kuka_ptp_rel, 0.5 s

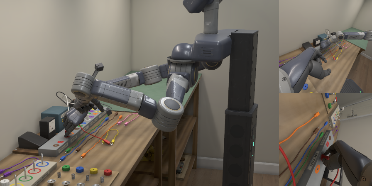R joints -23 74 -79 31 74 -36 -56, 610 248 50, 58 -1 -81, -9 99 -7, 0, tips 13 41 122, 15 65 127, 7 45 62, -10 43 56, -22 42 51. L joints 94 75 -66 75 125 -100 -15, 356 420 240, -24 -67 -70, -94 34 0, 13, tips 15 -27 125, 15 -67 125, 6 -43 74, -10 -40 66, -21 -39 59. Torso joints 590. Base. Camera -428 1780 681, 40 -89 -24, -91 -41 0

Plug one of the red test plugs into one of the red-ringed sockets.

R: PTP_REL {A1 2.05, A2 1.89, A3 -1.37, A4 6.91, A5 -4.25, A6 -2.08, A7 7.66}
R: GRIP(14.2)
R: SET_thumb({thumb_x 1.2, thumb_y -16.2, thumb_z 3.0})
R: SET_index({index_x 0.2, index_y 1.2, index_z -1.2})
R: SET_middle({middle_x 0.0, middle_y -1.1, middle_z 6.2})
R: SET_ring({ring_x 0.7, ring_y -1.6, ring_z 5.8})
R: SET_little({little_x 0.1, little_y -2.1, little_z 4.5})
L: PTP_REL {A1 0.36, A2 -0.09, A3 0.06, A4 0.40, A5 0.05, A6 -0.05, A7 0.04}
L: GRIP(13.2)
